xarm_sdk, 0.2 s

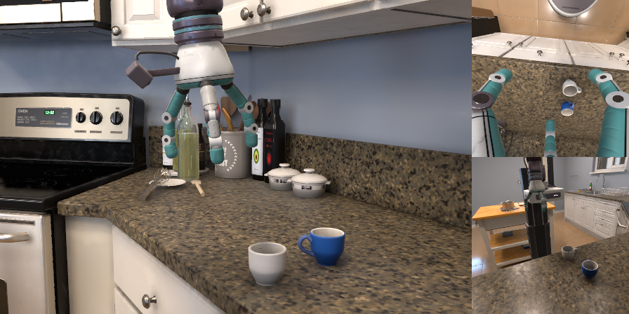R 388 -117 237, 11 -4 -99, 42 91 1, 106, tips 0 -60 123, 52 30 124, -51 30 124. Camera 108 -636 306, 51 85 -14, 86 -52 0
arm.set_servo_cartesian([388.1, -116.5, 237.2, 179.4, 7.0, 155.3])
arm.set_gripper_position(758)
arm.move_thumb(0.0, -60.3, 123.4)
arm.move_index(52.0, 30.0, 123.6)
arm.move_middle(-51.4, 29.7, 123.6)

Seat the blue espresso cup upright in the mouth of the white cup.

arm.set_servo_cartesian([428.2, -98.3, 219.0, 175.3, 10.4, 139.2])
arm.set_gripper_position(569)
arm.move_thumb(0.0, -48.3, 125.5)
arm.move_index(34.0, 20.0, 125.6)
arm.move_middle(-34.4, 19.7, 125.6)
